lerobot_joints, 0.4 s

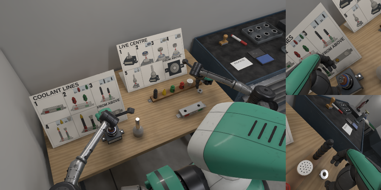R joints 72 45 -70 83 40 -106 110, 563 -344 927, -1 0 -100, 18 -98 0, 49, tips 15 15 125, 24 78 125, 6 79 125, -10 41 66, -21 39 60. L joints 102 72 -101 120 60 -62 57, 500 251 989, 0 0 -100, -100 0 0, 47, tips 15 -16 124, 24 -78 125, 6 -78 125, -10 -40 66, -22 -39 60. Torso joints 281. Base. Camera -101 337 1932, 57 -25 -78, -42 -91 -1
{"right_j1.pos": 72.3, "right_j2.pos": 45.4, "right_j3.pos": -70.4, "right_j4.pos": 83.3, "right_j5.pos": 39.9, "right_j6.pos": -105.9, "right_j7.pos": 109.5, "right_grip.pos": 51, "right_thumb_x.pos": 14.9, "right_thumb_y.pos": 14.8, "right_thumb_z.pos": 124.5, "right_index_x.pos": 23.6, "right_index_y.pos": 78.4, "right_index_z.pos": 125.1, "right_middle_x.pos": 6.0, "right_middle_y.pos": 79.0, "right_middle_z.pos": 125.0, "right_ring_x.pos": -9.7, "right_ring_y.pos": 40.6, "right_ring_z.pos": 66.2, "right_little_x.pos": -21.5, "right_little_y.pos": 39.0, "right_little_z.pos": 59.9, "left_j1.pos": 102.1, "left_j2.pos": 71.7, "left_j3.pos": -100.9, "left_j4.pos": 119.9, "left_j5.pos": 59.6, "left_j6.pos": -62.2, "left_j7.pos": 56.7, "left_grip.pos": 49, "left_thumb_x.pos": 15.2, "left_thumb_y.pos": -15.5, "left_thumb_z.pos": 124.0, "left_index_x.pos": 24.1, "left_index_y.pos": -77.8, "left_index_z.pos": 125.0, "left_middle_x.pos": 6.5, "left_middle_y.pos": -77.6, "left_middle_z.pos": 125.0, "left_ring_x.pos": -9.9, "left_ring_y.pos": -40.1, "left_ring_z.pos": 66.1, "left_little_x.pos": -21.7, "left_little_y.pos": -38.8, "left_little_z.pos": 59.6, "t1.pos": 281.3, "forward.pos": 0.0, "left.pos": 0.0, "turn_left.pos": 0.0}

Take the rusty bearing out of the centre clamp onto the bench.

{"right_j1.pos": 72.3, "right_j2.pos": 45.4, "right_j3.pos": -70.4, "right_j4.pos": 83.3, "right_j5.pos": 39.9, "right_j6.pos": -105.9, "right_j7.pos": 109.5, "right_grip.pos": 51, "right_thumb_x.pos": 15.4, "right_thumb_y.pos": 15.3, "right_thumb_z.pos": 124.2, "right_index_x.pos": 23.7, "right_index_y.pos": 78.3, "right_index_z.pos": 125.2, "right_middle_x.pos": 6.0, "right_middle_y.pos": 78.5, "right_middle_z.pos": 125.2, "right_ring_x.pos": -9.7, "right_ring_y.pos": 40.8, "right_ring_z.pos": 66.3, "right_little_x.pos": -20.5, "right_little_y.pos": 39.0, "right_little_z.pos": 59.9, "left_j1.pos": 101.7, "left_j2.pos": 71.7, "left_j3.pos": -101.1, "left_j4.pos": 120.0, "left_j5.pos": 59.0, "left_j6.pos": -61.8, "left_j7.pos": 57.1, "left_grip.pos": 49, "left_thumb_x.pos": 15.3, "left_thumb_y.pos": -15.6, "left_thumb_z.pos": 124.0, "left_index_x.pos": 23.6, "left_index_y.pos": -78.2, "left_index_z.pos": 124.7, "left_middle_x.pos": 7.0, "left_middle_y.pos": -78.4, "left_middle_z.pos": 124.9, "left_ring_x.pos": -10.0, "left_ring_y.pos": -40.4, "left_ring_z.pos": 65.5, "left_little_x.pos": -21.0, "left_little_y.pos": -39.6, "left_little_z.pos": 58.8, "t1.pos": 281.4, "forward.pos": 0.0, "left.pos": 0.0, "turn_left.pos": 0.0}
